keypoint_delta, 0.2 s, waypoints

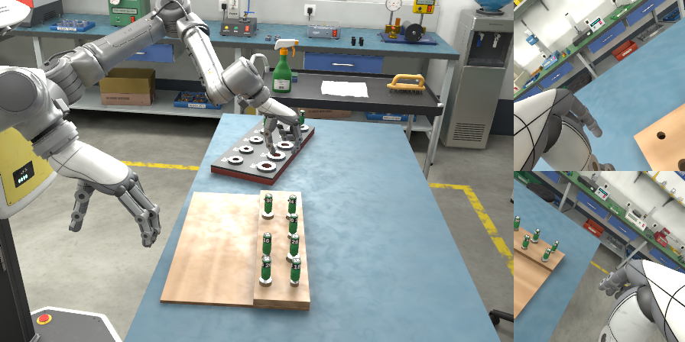R -207 433 637, 0 100 0, 99 0 -15, 104, tips 9 -10 133, 25 112 135, 7 113 135, -11 113 131. L 92 559 1216, 6 100 0, -100 6 1, 25, tips 14 -22 134, 16 -79 135, 7 -47 80, -11 -43 71. Base. Camera 694, 2 46 89, 100 -3 0

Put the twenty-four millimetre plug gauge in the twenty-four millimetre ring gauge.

R500500500500500500500500500 L507501442496501505505501495t500500500i500500500m500500500r500500500 B500500500
